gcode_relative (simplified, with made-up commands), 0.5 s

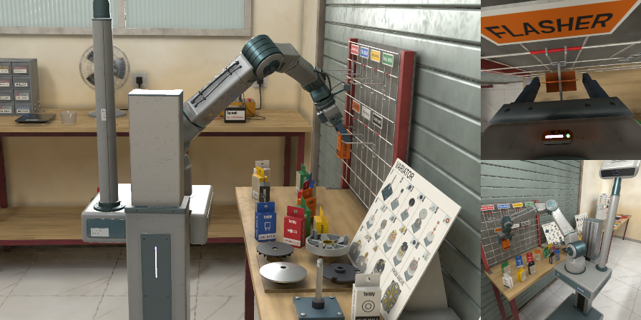R 339 -566 239, 4 -51 -86, -100 -8 0, 86. Base. Camera -1767 -249 674, 97 2 -24, 2 -100 1

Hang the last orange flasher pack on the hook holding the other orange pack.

G91 G1 X-4.6 Y42.8 Z5.3 A-0.5 B-0.2 C0.1 S86.1
